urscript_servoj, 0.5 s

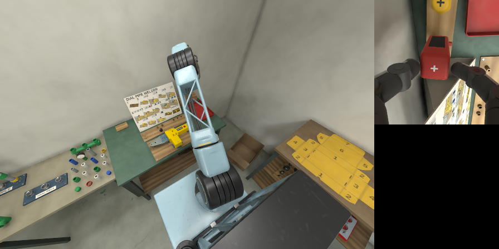R joints 11 57 -23 55 22 68 152, 898 -318 224, 6 0 -100, -100 6 -6, 42, tips 0 -35 175, 30 123 159, 0 30 177, -30 123 158. Torso joints 539. Base. Camera 6 164 875, 55 -32 -77, -51 -86 0
servoj([0.1907, 0.9881, -0.4000, 0.9666, 0.3768, 1.1931, 2.6601])
rq_move(184)
set_thumb([0.000, -0.035, 0.175])
set_index([0.030, 0.123, 0.159])
set_middle([0.000, 0.030, 0.177])
set_ring([-0.030, 0.123, 0.158])
set_torso([0.539])
set_base([0.000, 0.000, 0.0000])

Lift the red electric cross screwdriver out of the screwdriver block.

servoj([0.1883, 1.0190, -0.3941, 0.9933, 0.3869, 1.1367, 2.6529])
rq_move(170)
set_thumb([0.000, -0.038, 0.176])
set_index([0.030, 0.125, 0.156])
set_middle([0.000, 0.036, 0.178])
set_ring([-0.030, 0.125, 0.157])
